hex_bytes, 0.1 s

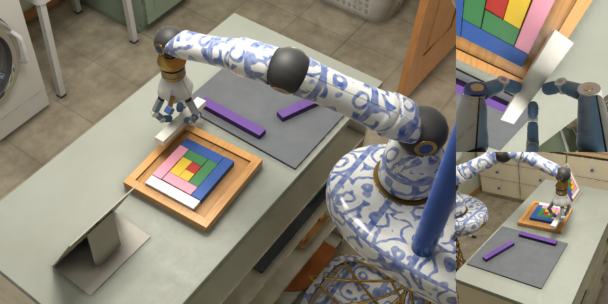R -139 1232 1201, 2 100 -1, -81 3 59, 35, tips 0 -26 133, 21 14 132, -21 14 132. Base. Camera 1315, -1 75 66, 100 1 0

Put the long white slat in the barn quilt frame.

91E7F080A7FC7F87E2C528008008007F3807809800800800800800800
